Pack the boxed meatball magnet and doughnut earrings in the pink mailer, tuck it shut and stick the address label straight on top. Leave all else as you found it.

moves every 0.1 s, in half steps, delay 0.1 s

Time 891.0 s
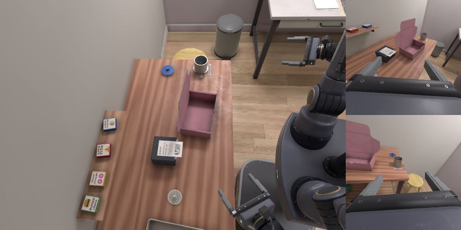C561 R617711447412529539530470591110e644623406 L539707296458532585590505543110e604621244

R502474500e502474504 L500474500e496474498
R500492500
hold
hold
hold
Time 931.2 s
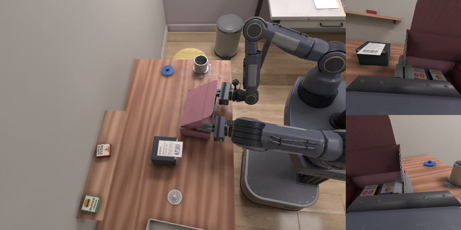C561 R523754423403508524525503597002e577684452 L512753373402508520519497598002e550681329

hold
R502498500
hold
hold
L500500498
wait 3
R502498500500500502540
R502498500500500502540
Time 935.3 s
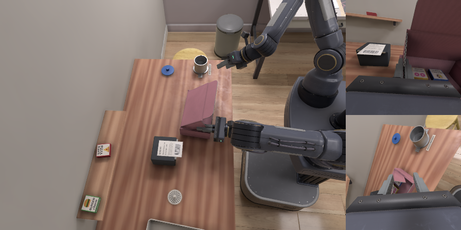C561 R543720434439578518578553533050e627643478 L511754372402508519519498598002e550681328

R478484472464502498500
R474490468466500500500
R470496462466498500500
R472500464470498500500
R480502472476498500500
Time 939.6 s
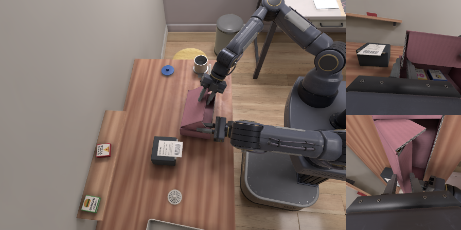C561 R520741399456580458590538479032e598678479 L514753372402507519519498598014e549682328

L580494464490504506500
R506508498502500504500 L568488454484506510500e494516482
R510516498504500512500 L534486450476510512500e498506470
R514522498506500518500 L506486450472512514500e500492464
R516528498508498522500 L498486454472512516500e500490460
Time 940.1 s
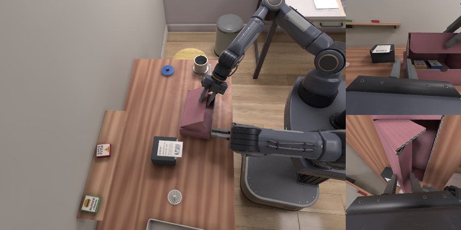C561 R521743399451577460587545479032e599676480 L528751362403503525525514596014e549683323

R518530498508498524500e506528512 L496488456472512516500e502494460
R518530496506498524500e508576524 L494492460472512516500e502490464
R516530496506500526500e514616530 L490492464472512516500e504490464
R512528498506500526500e522634524 L488494468472512516500e504488462
R508524500506500524500e524620514 L490496472476510514500e504490466
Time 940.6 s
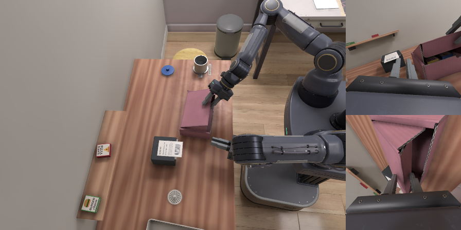C561 R525750398434566463574565484032e603698485 L526749351407497536531542585014e549680313

R506520500506500520500e522592506 L492498480482508510500e504492476
R504512500504502514500 L494498488488504506500e504496482
L498498494e502496492
R502502500500500502500
R502500502
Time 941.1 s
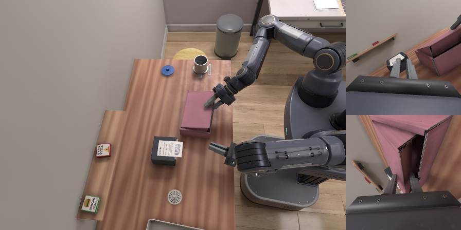C561 R526754398426558466565575485032e606712486 L524748347409496541532555577014e550679309

hold
hold
R502500500500500498510e500504498 L498500492492502502508e504496484
R504500500498500494500e500506498 L492500486484506506500e506492472
R504502498496502484500e496500498 L488500480480510510500e506488480
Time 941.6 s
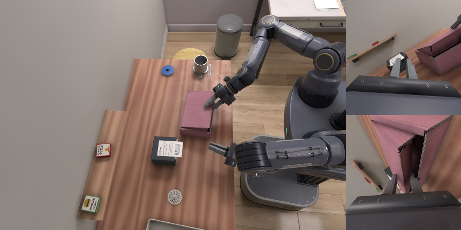C561 R526754398427558465566574485032e607712486 L524749346409497542532558575014e551678306

R506502498496502476500e490492496 L486500478478510512500
R506500498494500470500e486484494 L482500478474512514500
R508500498492500464500 L482500478474512514500
R508500498490500462500 L482502478474510514500
R506500498492500462500e476468486 L482502476472510514500
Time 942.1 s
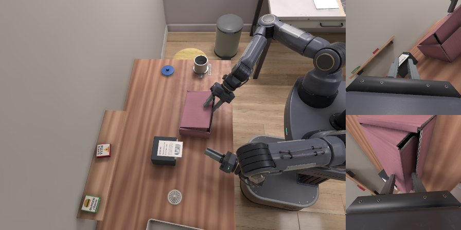C561 R527754398443573462582554481042e603706485 L519749340415497552531577556022e552675306

R506500500492500462500 L482500478474512514500
R508502498490500462500e478480484 L482500476474512514500
R508504498490500462500 L482502478474512514500
R508506498492500464500 L482502480474510514500
R508512496492500462500 L480504480474510514500
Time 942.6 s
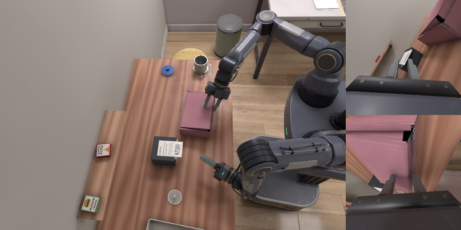C561 R529755397471585455595521478042e598702481 L513750334421500562525592531022e552672307

R508516496492500464500 L480506484474510514500
R506516498492500470500 L476508488474512514500e498502518
R506514500494500476500 L472510496474512514500e496504524
R504508500498500486500 L468512508476510512500
R502498500 L464514516478508512500
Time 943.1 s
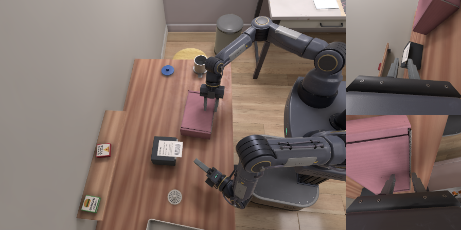C561 R530758397496586449597492478042e593705476 L506752331428507569514599505022e551673311

R502472502 L466518524482506510500
R498442512498500502500 L470518530486504506500
R482436542492500508500 L484510520
R468452574488502514500e530510528
R458468590484502516500e534526528 L502498500500500500500
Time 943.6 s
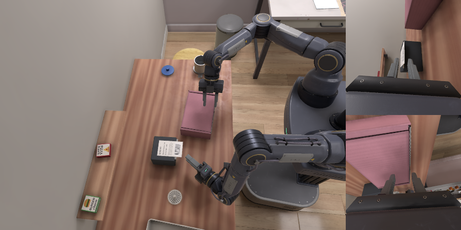C561 R527747403493584446597494478042e597702480 L498756337431511571508599492022e550675315

R458480594482500516500
R462484584484500514500
R472488566488500512500
R486494534
R496498510
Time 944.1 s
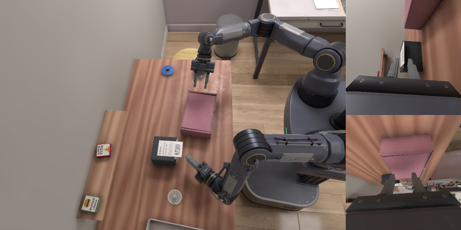C561 R517743425483574435598503478042e602707484 L498756337431511571508599492022e551675315

hold
hold
hold
hold
L484502520
L466504538500500502500
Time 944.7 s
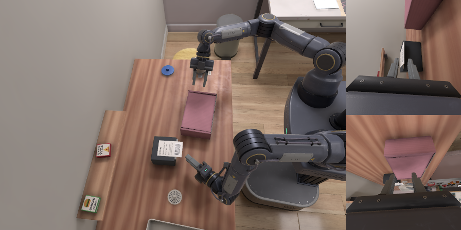C561 R517743425483575436597503478042e602707484 L498756337431511571508599492022e550675316

L464504540e496514528
R502498500 L470502532
L484502520
hold
hold
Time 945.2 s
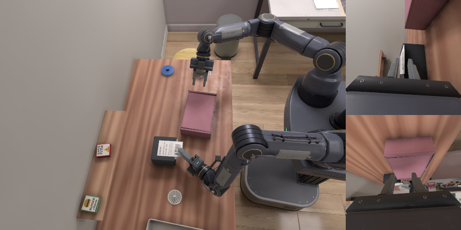C561 R516743425483575436597503478042e602706484 L490758345431511571507599492022e550677321

hold
hold
R502498500500500502460 L502498498500500500478
R502498500500500502460
R502498498500500500460
R502498498500500500463
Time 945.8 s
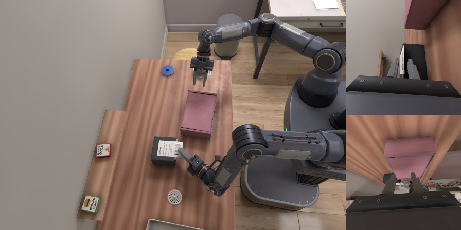C561 R517743425483574436597504478023e602706484 L490758345431511571507599492016e550677321

hold
hold
hold
hold
hold
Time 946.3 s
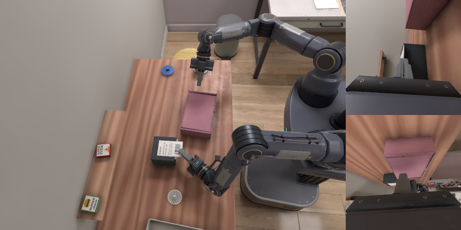C561 R517743425483574436597504478000e602707484 L490757345431510571507600494000e550677320

hold
L504476500
L510452502494500498500
R502498500 L518436508
L526438520498502498500
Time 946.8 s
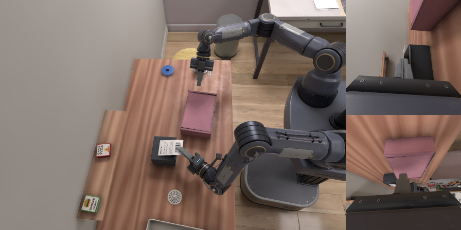C561 R516743425483574436597504478000e602707484 L492749346431512571508599491000e553668321

L542458548500504498500e520454530
L554480574502506496500e516472544
L562492590504506496500e514482546
L564498590504506496500e512488544
L564500588502506496500e512492544
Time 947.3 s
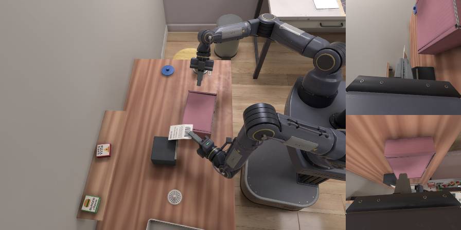C561 R516743425483574435597504478000e602707484 L506743365434513574511599493000e557659331

L566500590504506496500e512494546
L564500590504506496500e514496548
L562500588504506496500e514498548
L556500576502506496500e514498542
L542498556502506498500e512500532
